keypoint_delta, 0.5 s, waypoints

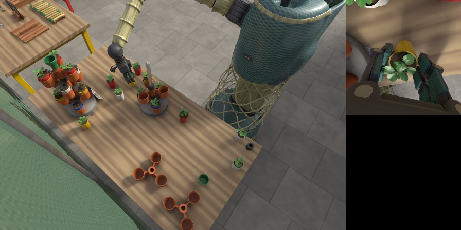R -287 1031 895, 17 99 4, -27 1 96, 53. Base. Camera 1129, 0 86 50, 100 0 0

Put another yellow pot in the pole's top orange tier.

R501464500498501505500500496 B500500500
